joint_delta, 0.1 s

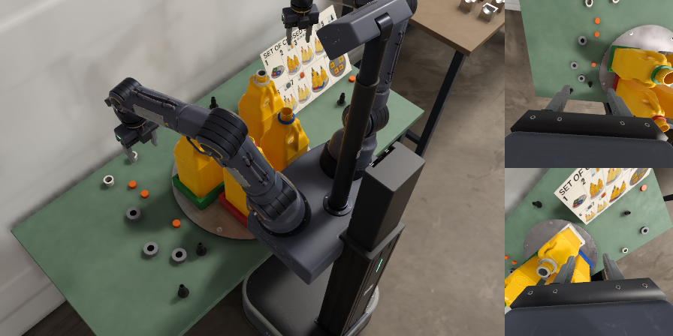R joints 0 10 0 93 -20 78 36, 425 -291 432, 0 0 -100, -53 -85 0, 53. L joints -2 9 -15 90 -17 77 -8, 413 364 432, 0 0 -100, 3 -100 0, 71. Torso joints 573. Base. Camera -463 775 1620, 42 -40 -81, -69 -72 0

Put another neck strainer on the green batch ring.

R543486474480504509424500 B500500500
